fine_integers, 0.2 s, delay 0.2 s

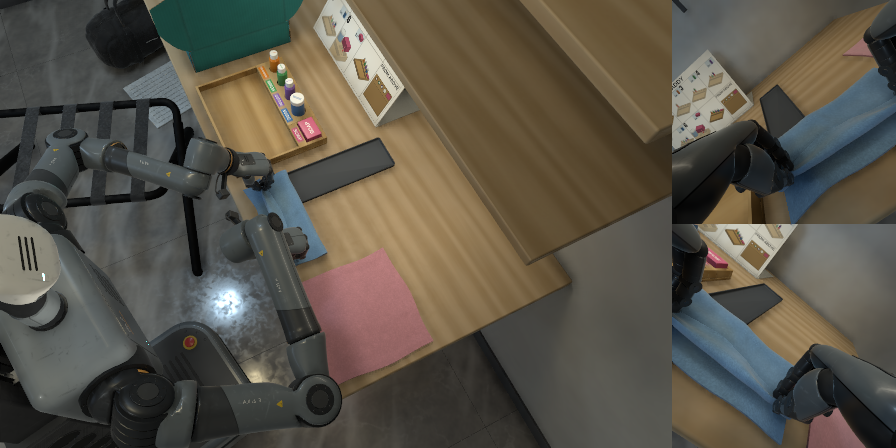R 497 -34 32, 0 0 -100, 98 -21 0, 0, tips 16 37 125, 24 51 125, 6 52 125, -14 43 56. L 540 161 38, 1 0 -100, -98 20 -1, 0, tips 17 -42 124, 24 -56 124, 6 -54 125, -14 -43 56. Base. Camera 270 -472 1207, 28 33 -90, 79 -61 2
49696,-3430,3230,24458,19662,-13,0,1631,3712,12464,2380,5094,12501,560,5159,12497,-1355,4264,5620,53988,16124,3797,-19856,24268,-83,0,1696,-4205,12357,2433,-5630,12432,560,-5390,12506,-1355,-4266,5625,0,0,0

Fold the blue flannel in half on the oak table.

49719,-3519,3147,24460,19675,-43,0,1944,6208,11469,2293,3843,12048,560,4195,11999,-1333,4188,5662,54007,16168,3772,-19860,24280,-38,0,1887,-6229,11506,2356,-4794,12094,560,-4338,11968,-1339,-4229,5680,-1,0,-2
